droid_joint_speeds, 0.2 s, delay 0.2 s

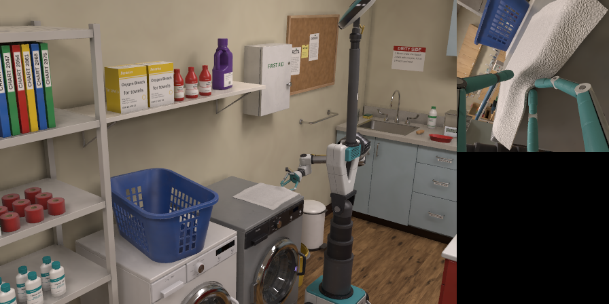R joints 33 57 -42 86 141 -71 85, 505 -172 843, -1 97 -22, 1 -22 -97, 30, tips 0 -42 200, 9 5 199, -10 6 199. Torso joints 338. Base. Camera -1052 2261 1971, 61 -74 -29, -77 -64 1

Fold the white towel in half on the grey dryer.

[0.00, -0.01, 0.00, 0.00, -0.01, 0.00, 0.00, 0.83, 0.000, 0.000, 0.000, 0.000, 0.000, 0.000, 0.000, 0.000, 0.000, 0.000, 0.000, 0.000, 0.00]
